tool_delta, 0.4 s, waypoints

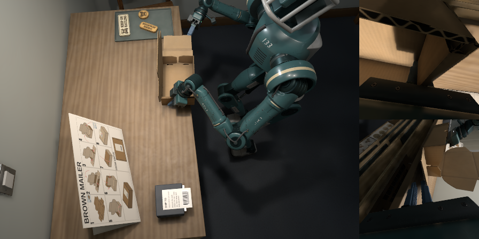R 39 1181 1001, -46 40 -79, -2 -90 -44, 12. L -47 1199 629, -49 87 1, 1 2 -100, 9. Base. Camera 2083, 0 91 41, 100 0 0

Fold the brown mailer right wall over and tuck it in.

R476534528480495510524 L501499500500500501491
